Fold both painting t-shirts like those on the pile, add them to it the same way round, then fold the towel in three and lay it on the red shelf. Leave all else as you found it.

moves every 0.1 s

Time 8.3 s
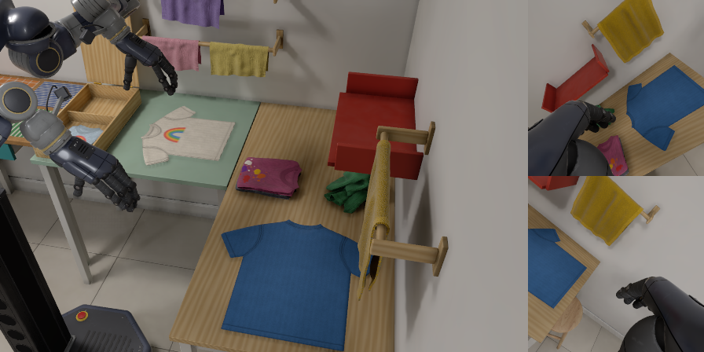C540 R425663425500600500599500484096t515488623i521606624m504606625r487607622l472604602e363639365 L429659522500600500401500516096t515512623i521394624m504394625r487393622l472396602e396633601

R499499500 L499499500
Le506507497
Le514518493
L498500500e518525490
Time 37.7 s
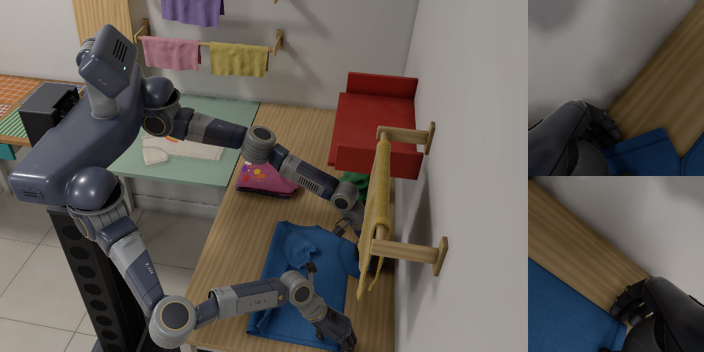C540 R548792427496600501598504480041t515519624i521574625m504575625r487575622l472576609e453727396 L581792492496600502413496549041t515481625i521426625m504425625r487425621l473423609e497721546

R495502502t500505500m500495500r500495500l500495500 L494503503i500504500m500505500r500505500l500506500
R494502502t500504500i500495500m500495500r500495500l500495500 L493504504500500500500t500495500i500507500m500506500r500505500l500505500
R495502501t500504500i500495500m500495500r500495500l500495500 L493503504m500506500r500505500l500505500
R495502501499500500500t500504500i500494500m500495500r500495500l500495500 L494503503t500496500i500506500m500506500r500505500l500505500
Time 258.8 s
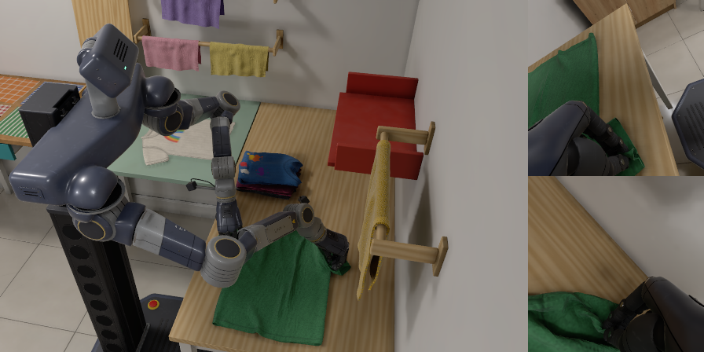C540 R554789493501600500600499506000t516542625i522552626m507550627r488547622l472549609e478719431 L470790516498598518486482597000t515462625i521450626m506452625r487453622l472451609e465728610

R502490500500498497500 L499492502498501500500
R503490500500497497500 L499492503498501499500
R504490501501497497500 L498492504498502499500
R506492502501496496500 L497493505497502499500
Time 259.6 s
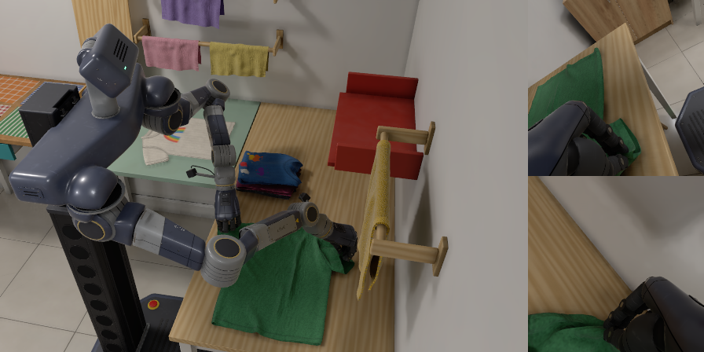C540 R562782496512599503597488521000t516542625i522552626m507550627r488547622l472549609e478718431 L469784521500600507492493599000t514461625i521450625m506452625r487453622l472451609e455721619

R514497510502490494500 L496498511494504500500
R514500510502491495500 L496501511495504500500
R514502511502492496500 L496502510495504500500i497521490
R512503511502492496500 L496503508495504500500e487491506
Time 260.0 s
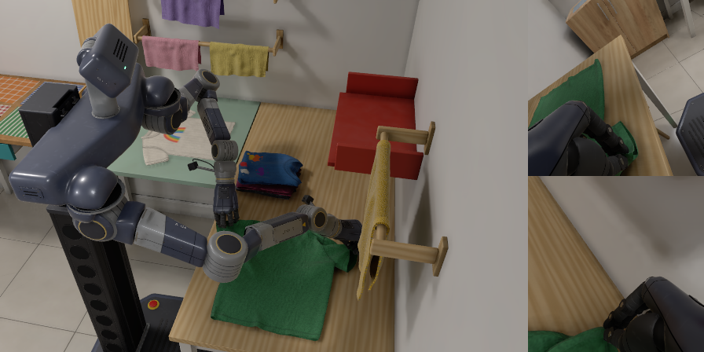C540 R569782501518598507592480534000t516542625i522552626m507550627r488547622l472549609e479719435 L467784526500600499499501600000t514461625i521450625m506452625r487453622l472451609e446715623

R510504509501493496500 L497503507496504499500e490493504
R507504507501494496500 L497503505497503499500e489499503
R505504506501495498500 L498503503497502500500e489506501
R504503505501496499500 L498503502498502501500e491508501
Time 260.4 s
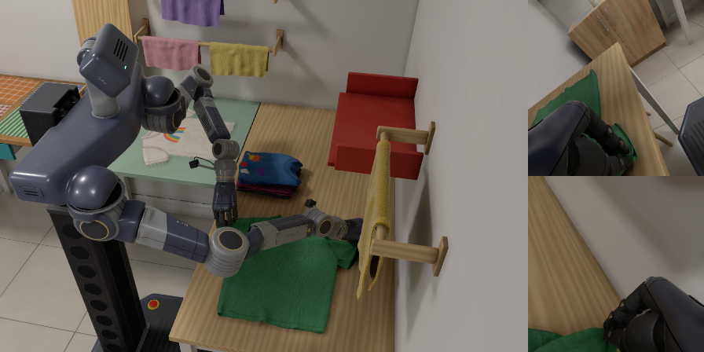C540 R573784505522597511587476542000t516542625i522552626m507550627r488547622l472549609e479722441 L467786528500600493503507600000t514461625i522451625m506452625r487453622l472451609e441714625

R503503504501497499500 L498503502499503500500
R502504503500497499500 L498504502499503500500
R501504502500498499500 L498504501499502500500
hold
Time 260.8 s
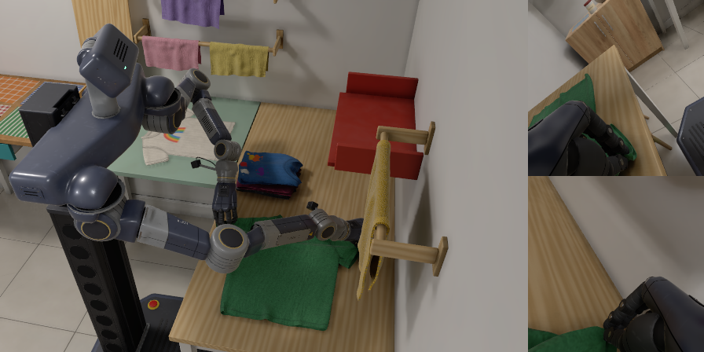C540 R575786507522597512585475546000t516542625i522552626m507550627r488547622l472549609e479724445 L466788529499600491507509599000t514461625i522451625m506452625r487453622l472451609e439716625

R498500500 L499500500
hold
R498499499500499500500
hold
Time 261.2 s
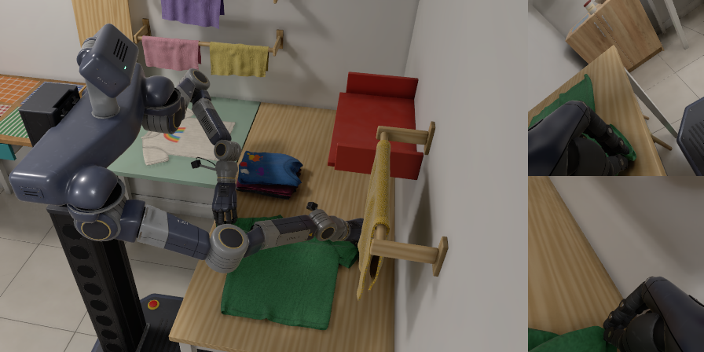C540 R575786507522597512585474546000t516542625i522552626m507550627r488547622l472549609e479725445 L466788529500600491507509599000t514461625i522451625m506452625r487453622l472451609e439716625

hold
hold
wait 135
R498499500500500501500 L499501499
R498501500499500502500
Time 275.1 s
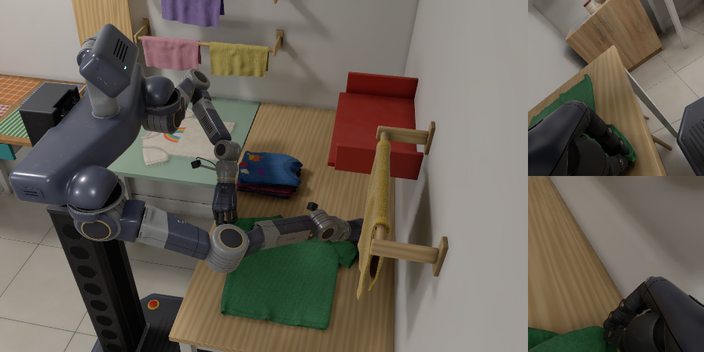C540 R575787507522597512585475547000t516542624i522552626m507550627r488547622l472549609e479725446 L466788529500600491507509599000t514461625i522452625m506452625r487453622l472451609e439716625

R499502501498500502500 L498502500
R500502501498500503500 L498503500501500500500
R500503500498501503500 L498503500
R500503500498501503500 L498502499501501500500
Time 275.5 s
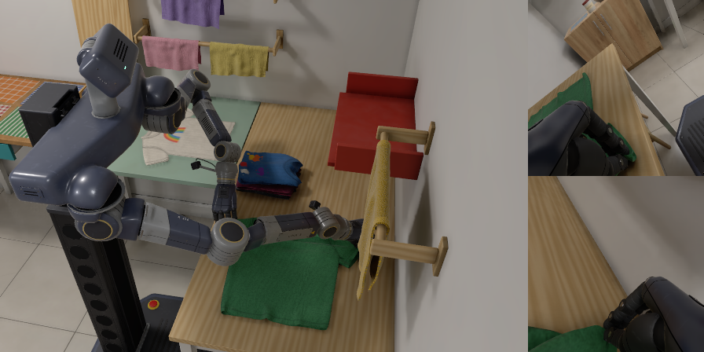C540 R575788507517598509586480547000t516542624i522552626m507550627r488547622l472549609e479724451 L466789529499600492507508599000t514461625i522452625m506452625r487453622l472451609e439716625

R499502500499500503500 L498502499
R499501500499500502500 L499502499
R498501499499500501500
hold
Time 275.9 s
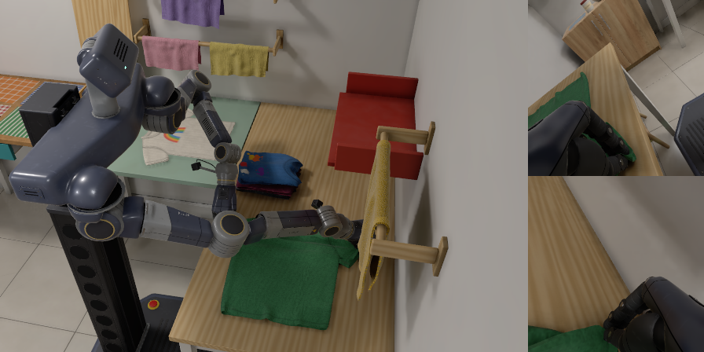C540 R576790507514599507587484547000t516542624i522552626m507550627r488547622l472549609e479724456 L466790529499600492508508599000t514461625i522452625m506451625r487453622l472451609e440717625

hold
hold
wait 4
R499499500t502527487i498484493m498491494r499504500l499504501
Rt500505496i499502500m497505498r499510501l498513501
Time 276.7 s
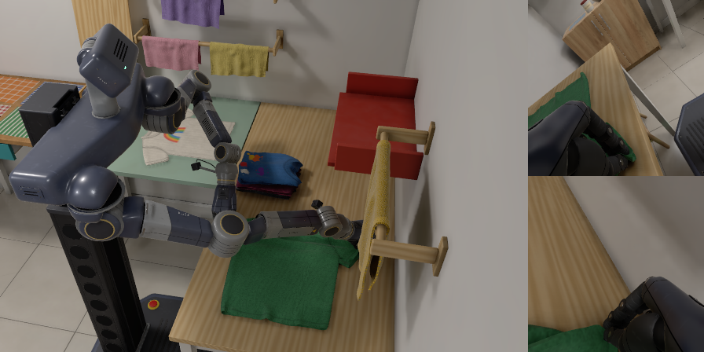C540 R576790507514599507587484547000t516542624i524551626m506551627r488547622l472550610e479724457 L466790529499600492508508599000t514461625i522452625m506451625r487453622l472451609e440717625

R499498500t499484500i498516500m498514498r499520501l499521501
R499498500t499477501i496521500m499516499r499523501l500518500
Rt499476502i498517500m500513499r501515499l501510499
Rt500489500i499509499m500510500r501507499l502506499
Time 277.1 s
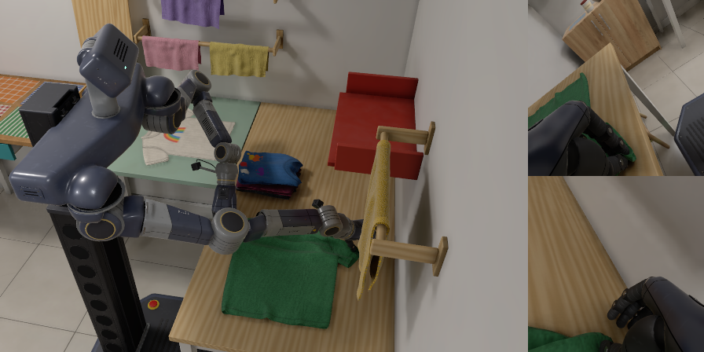C540 R576790508514599507587484547030t515523625i522570626m504567625r487571623l471570610e479723459 L466790529499600492508508599000t514461625i522452625m506451625r487453622l472451609e440717625

R498498499t500498500i499503499r501502499l501505499
hold
R498498500
R498496499501500499500
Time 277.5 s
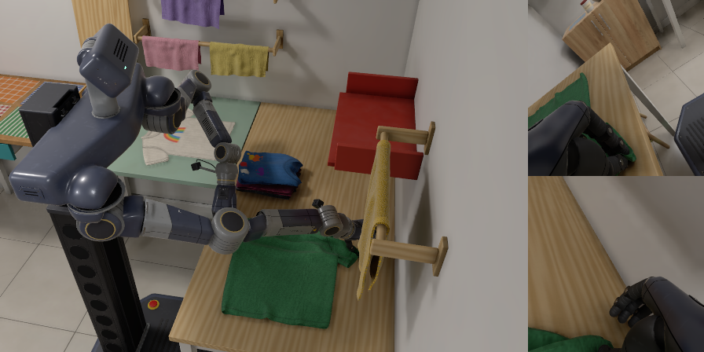C540 R576789508514599507587484547036t515521625i521573625m504572625r487573622l472575609e479723459 L466790529499600492508508599000t514461625i522452625m506451625r487453622l472451609e440717625

R497494499501501498500
R496491498501502497500
R495488499502502497500
R493487498502503498500e504490479
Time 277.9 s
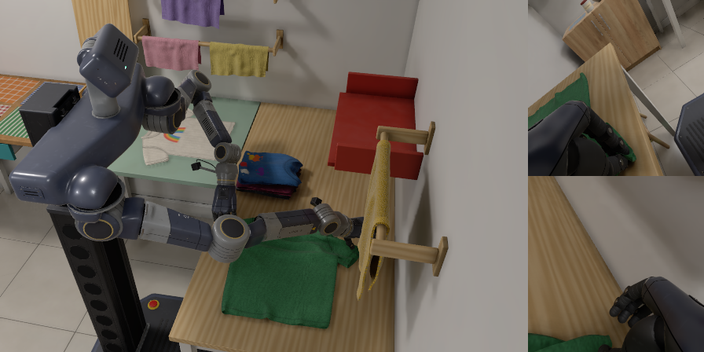C540 R576786508518598509587480545036t515521625i521573625m504572625r488573622l472575609e479723451 L466790529499600492508508599000t514461625i522452625m506451625r487453622l472451609e440717625

R489487497501504498500e504487477
R480486492501506499500e500491466
R471485486501507499500e496495458
R466486481501508499500e492496456
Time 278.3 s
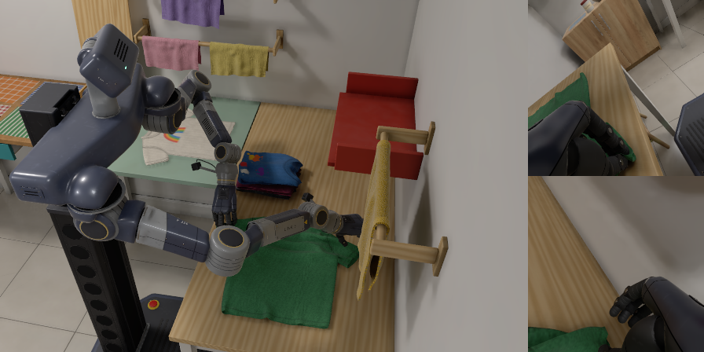C540 R568780505521597508590477537036t515521625i521573625m504572625r488573622l472575609e479718436 L466790529499600492508508599000t514461625i522452625m506451625r487453622l472451609e440717625

R463489479501508499500
R461492478500507501500
R460494477500506504500
R458495474499506505500e485498467
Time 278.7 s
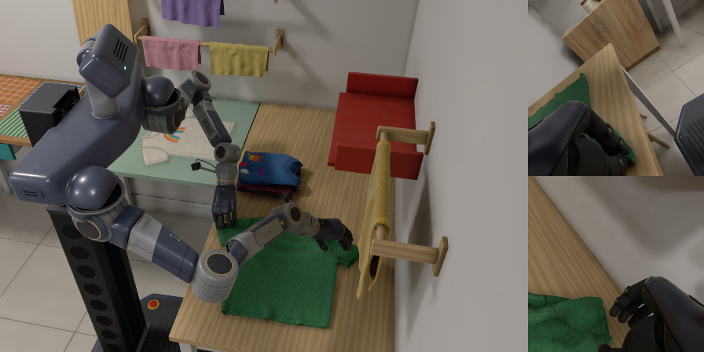C540 R552777495521597507594478527036t515521625i521573625m504572625r488573622l472575609e474719418 L466790529499600492508508599000t514461625i522452625m506451625r487453622l472451609e440717625

R455496472499505506500e483497467
R454497471499505506500e481499469
R454498471499506505500e479501471
R456498472498506505500e479500473
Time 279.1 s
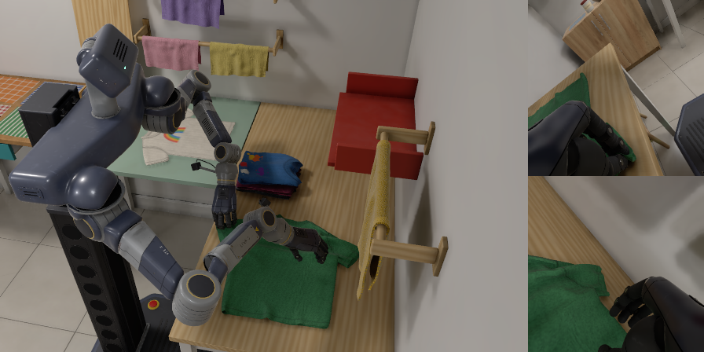C540 R532775483515599504597484519036t515521625i521573625m504572625r488573622l472575609e465719404 L466790529499600492508508599000t514461625i522452625m506451625r487453622l472451609e440717625

R458499475498505505500e480500477
R461500478499505505500e480499478
R463501479500505504500e480499481
R464501480500505503500
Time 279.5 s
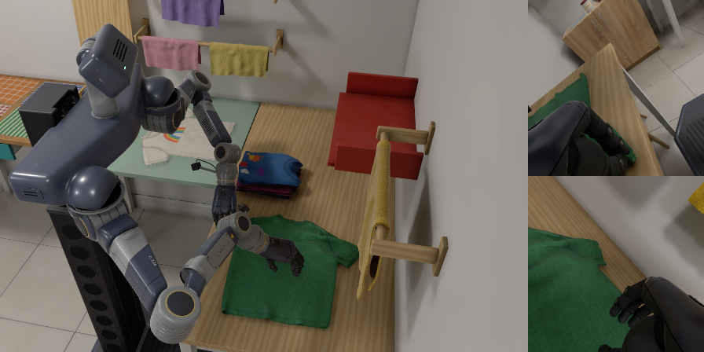C540 R514775472510599502599490512036t515521625i521573625m504572625r488573622l472575609e455719394 L466790529499600492508508599000t514461625i522452625m506451625r487453622l472451609e440717625

R466502482499504503500
R468503483499504503500
R470503484500504503500
R472503485500504503500e482499489
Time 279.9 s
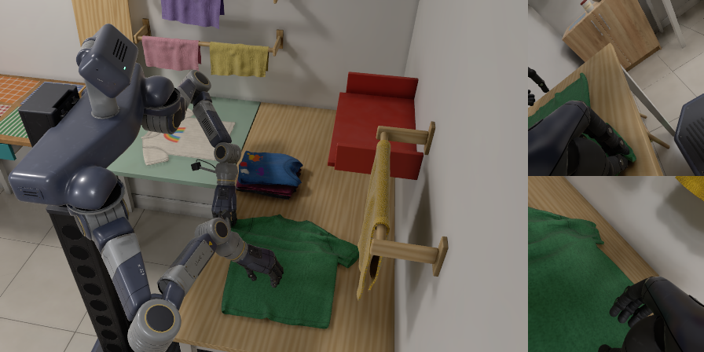C540 R500776465506600501600494505036t515521625i521573625m504572625r488573622l472575609e445721388 L466790529499600492508508599000t514461625i522452625m506451625r487453622l472451609e440717625

R474503486500504502500
R475503488499504502500
R476503489499503502500
R478504489500503502500
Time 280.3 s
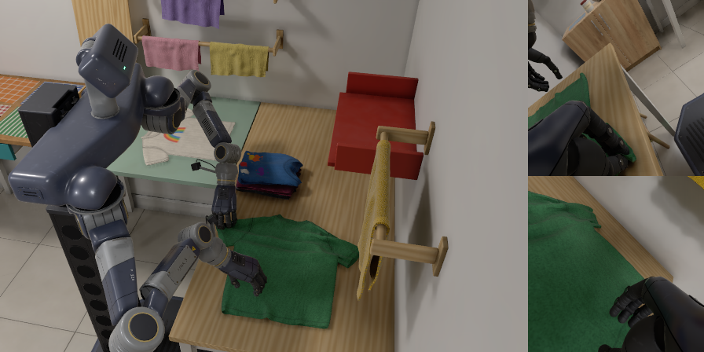C540 R489778459504600500600496500036t515521625i521573625m504572625r488573622l472575609e437721384 L466790529499600492508508599000t514461625i522452625m506451625r487453622l472451609e440717625

R479504490500503501500
R480503491500503501500e486498494
R481503491500503502500
R482504491500503502500
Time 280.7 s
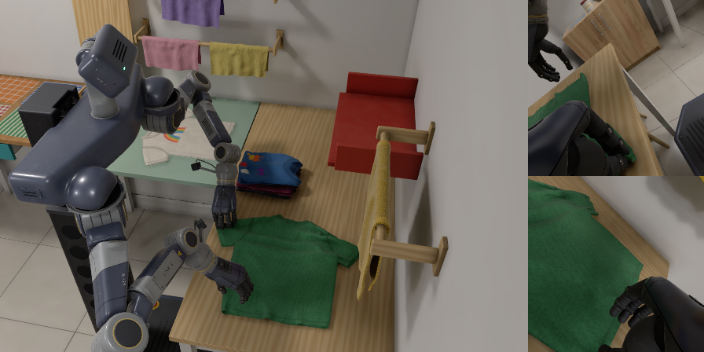C540 R480779455502600500600498495036t515521625i521573625m504572625r488573622l472575609e430721381 L466790529499600492508508599000t514461625i522452625m506451625r487453622l472451609e440717625

R483504492
R489502496500501501500
hold
hold
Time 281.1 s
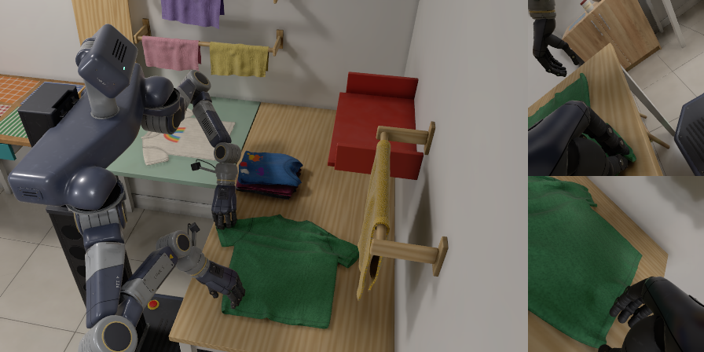C540 R475780453500600501600500493036t515521625i521573625m504572625r488573622l472575609e425721379 L466790529499600493508508599000t514461625i522452625m506451625r487453622l472451609e440717625

hold
hold
hold
R499500500
hold
hold
hold
hold
R499500500
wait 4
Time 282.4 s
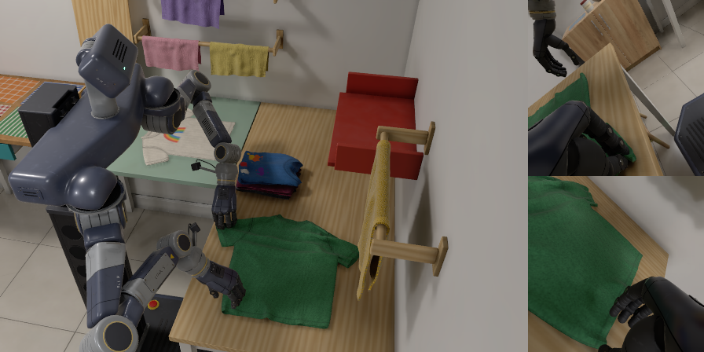C540 R476781453500600501600500493036t515521625i521573625m504572625r488573622l472575609e425721380 L466790529499600493508508599000t514461625i522452625m506451625r487453622l472451609e440717625

hold
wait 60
R499504500
R499508501499501499500
R499512501
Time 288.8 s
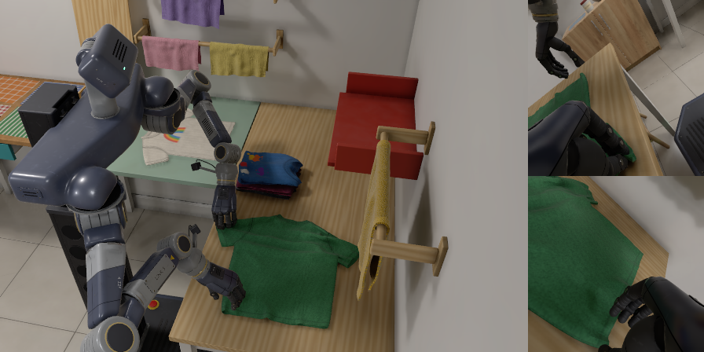C540 R476783453501600500600499492036t515521625i521573625m504572625r488573622l472575609e426723380 L466790529499600493508508599000t514461625i522452625m506451625r487453622l472451609e440717625

R499514501500501499500
R499515500500502499500
R499514500e501507503
R499512500500501500500e501505503
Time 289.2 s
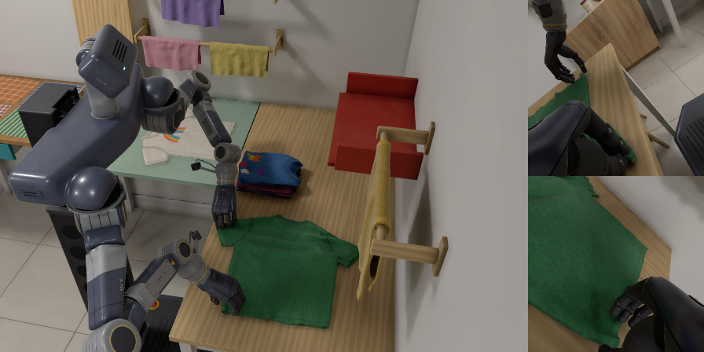C540 R476790453501600500599499490036t515521625i521573625m504572625r488573622l472575609e425726381 L466790529499600492508508599000t514461625i522452625m506451625r487453622l472451609e440717625

R498510501500501500500e501505503
hold
R499501500
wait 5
R499500500
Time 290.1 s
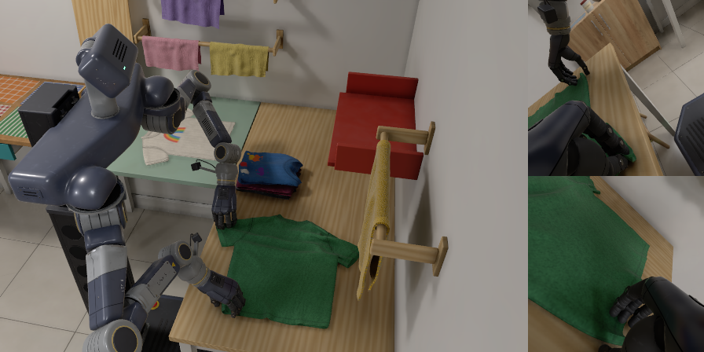C540 R475792454501600500599499489036t515521625i521573625m504572625r488573622l472575609e425728382 L466790529499600492508508599000t514461625i522452625m506451625r487453622l472451609e440717625

R499501500
hold
R499501500
hold
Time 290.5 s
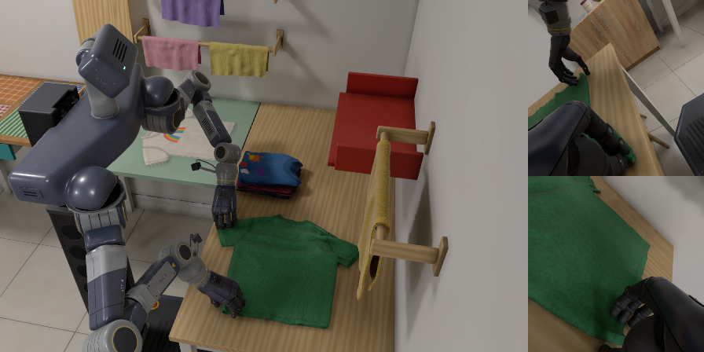C540 R475792454501600500599498489036t515521625i521573625m504572625r488573622l472575609e425728382 L466790529499600492508508599000t514461625i522452625m506451625r487453622l472451609e440717625

hold
R499501500
hold
hold
R499501500
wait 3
Ri501499501
Rt500504500m500498501r500497500l500497500
R500501500t500507499i500495500m500496500r500495500l500495500
R501501500t500506500i500494500m500495500r500495500l500495500
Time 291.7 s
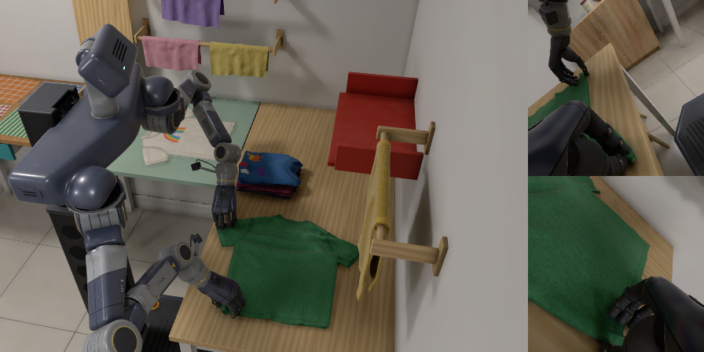C540 R476792454502600499599498489029t515526624i521570626m504569625r488569622l472572609e425728382 L466790529499600492508508599000t514461625i522452625m506451625r487453622l472451609e440717625

R502501500t500505500i500494500m500495500r500495500l500495500
R502501500t500503500i500494500m500495500r500495500l500495500
R502501500t500504500i500493500m500495500r500495500l501495500
R502502500t500504500i500493500m500495500r500494500l501495500
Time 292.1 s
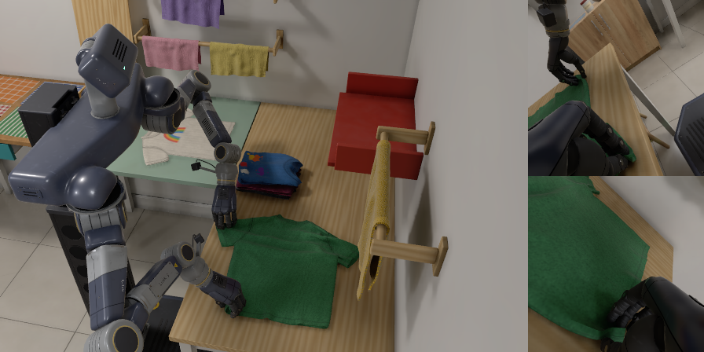C540 R477792454502600500599498489018t515530624i521563626m504563625r488563622l472565609e426728382 L466790529499600492508508599000t514461625i522452625m506451625r487453622l472451609e440717625

R502502499t500504500i500493499m500495500r500494500l500495500
R502501499t500505500i500493499m500495500r500494500l500495500
R502501499t500505500i500494500m500495500r500494500l500495500
R502501499t500505500i500495500m500496500r500494500l500495500
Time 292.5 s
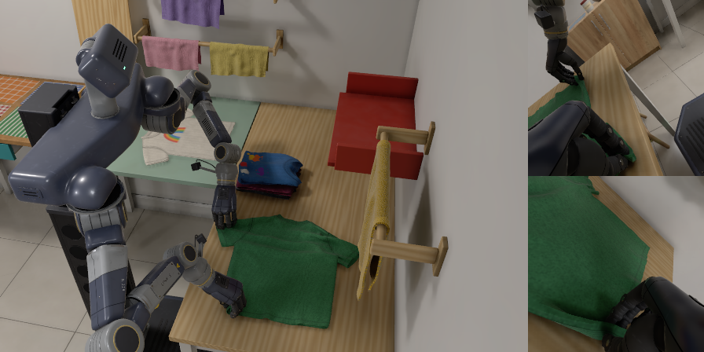C540 R479792453502600500599498489006t515535625i521555626m504556625r487555622l472559609e426728382 L466790529499600492508508599000t514461625i522452625m506451625r487453622l472451609e440717625

R502501499t500505500i500494500m500496500r500494500l500495500
R503502500t500506499i500494499m500496500r500494500l500495500
Rt500506500i500494499m500496501r500494500l500495500
R500501499t500503499m500496500l500495500
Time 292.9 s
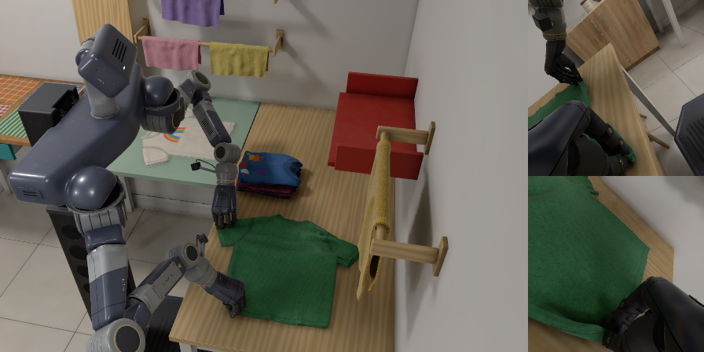C540 R480792453502600500599498489000t515536626i522551626m504552626r487548622l472553609e427728383 L466790529499600492508508599000t514461625i522452625m506451625r487453622l472451609e440717625

Ri500498500m500495500l500495500
Rt500510497i499496498m500499499
Rt502523492i498490496m500497498
Rt504535485i498484493m500494496
Rt505540481i498481491m501492495
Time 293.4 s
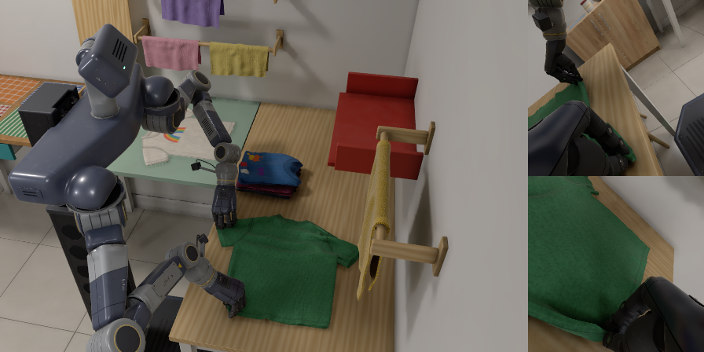C540 R480792453501600500599499489000t514536625i520550625m504550625r487547622l472549609e427728383 L466790529499600492508508599000t514461625i522452625m506451625r487453622l472451609e440717625

hold
Rm501492496
hold
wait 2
R499501500
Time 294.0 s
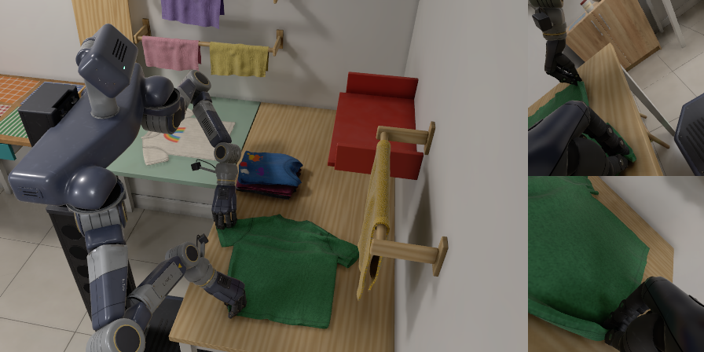C540 R480792453502600500599498489000t513540625i522551626m504552625r487547622l472549609e427728382 L466790529499600492508508599000t514461625i522452625m506451625r487453622l472451609e440717625

hold
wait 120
R500499500 L502494500501496501500
R501498500500501502500 L505488500502493501500
R501497499 L507487500502492501500
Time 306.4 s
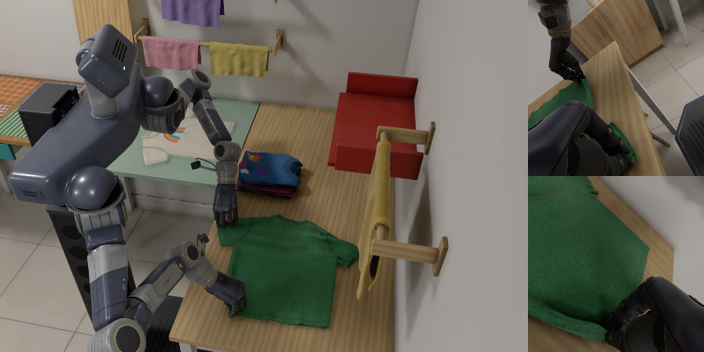C540 R480792453500600500599500489000t513540625i522551626m504552625r487547622l472549609e428728383 L467788529499600494503506600000t514461625i522452625m506452625r487453622l472451609e440715625

R501496499500500502500m501490495 L507487500502491502500
R502495499501500502500 L508486499503490502500
R502495499501500503500 L510486499503490502500
R502495499500501503500 L512486499502489502500
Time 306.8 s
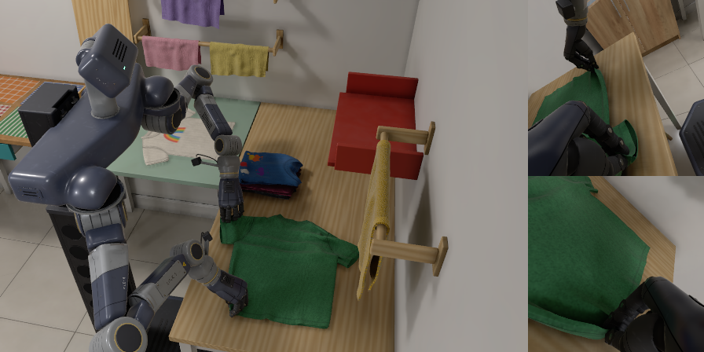C540 R481790453496600501599504488000t513540625i522551626m505552625r487547622l472549609e429726382 L471782529496600497488502599000t514461625i522451625m506451625r487453622l472451609e443712625

R503495499500501503500 L514485499503488502500
R504495499500500503500 L516484499503488502500e514489498
R504494499500500503500 L518484498503487503500
R504494499501500503500 L521485498503486503500
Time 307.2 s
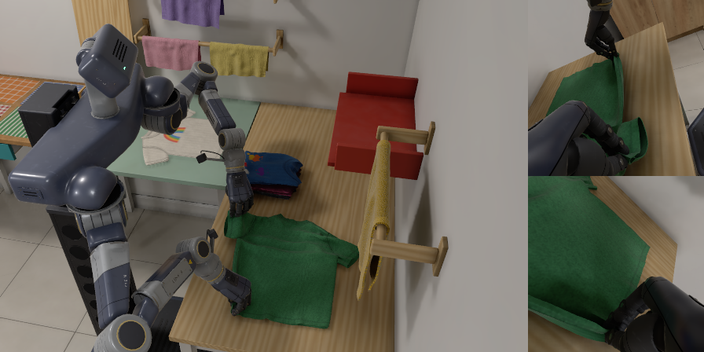C540 R483788452492600501599508488000t513540625i522551626m505552625r487547622l472549609e431724382 L478775529492600501470497595000t514461625i522451625m506451625r487453622l472451609e448708624

R505495499501501503500 L524486497504485503500
R506495499500501504500 L527488497504484503500
R506495498500500504500 L529489496504484503500
R506495498501500504500 L530492496504484503500
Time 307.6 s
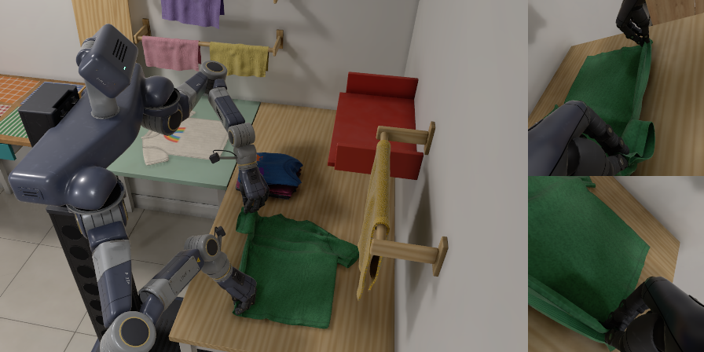C540 R485786452486599501598514487000t513540625i522551626m505552625r487547622l472549609e434722383 L490769527487599504448489585000t514461625i522451625m506451625r487453622l472451609e458706620

R507496498501501504500 L530494496504483503500e527490486
R507498498500501504500 L531498496504483504500
R507499499501501504500e509493502 L531501496504483504500
R506499499501500504500e508493502 L530504496504483503500
